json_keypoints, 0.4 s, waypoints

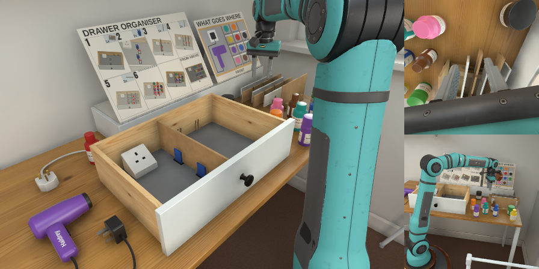R 728 -189 162, 0 1 -100, 62 78 0, 43. Base. Camera -120 281 500, 82 -22 -53, -29 -96 -4
{"arm": {"points": [728.3, -189.9, 281.9, 708.7, -213.6, 161.8, 747.7, -164.8, 162.0]}, "base": [0.0, 0.0, 0.000]}

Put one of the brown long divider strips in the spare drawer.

{"arm": {"points": [823.3, -313.0, 270.4, 796.1, -327.0, 150.3, 851.3, -298.1, 150.5]}}
